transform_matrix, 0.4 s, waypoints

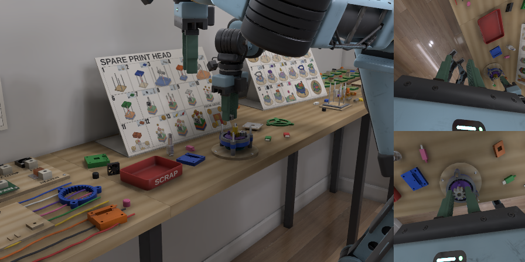R 440 24 107, 0 -1 -100, -28 -96 1, 25. L 400 369 301, 1 0 -100, 57 -82 1, 33. Base. Camera 43 1122 429, 39 -87 -30, -91 -41 0
right matrix: 0.959 -0.282 0.004 0.440 -0.282 -0.959 -0.007 0.024 0.006 0.006 -1.000 0.107; gripper: 0.025
left matrix: 0.819 0.573 0.007 0.400 0.573 -0.819 -0.003 0.369 0.004 0.007 -1.000 0.301; gripper: 0.033
base: 0.000 0.000 0.000

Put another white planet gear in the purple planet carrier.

right matrix: 0.962 -0.273 0.000 0.440 -0.273 -0.962 0.000 0.023 0.000 0.000 -1.000 0.078; gripper: 0.000
left matrix: 0.819 0.573 0.007 0.400 0.573 -0.819 -0.004 0.369 0.004 0.007 -1.000 0.301
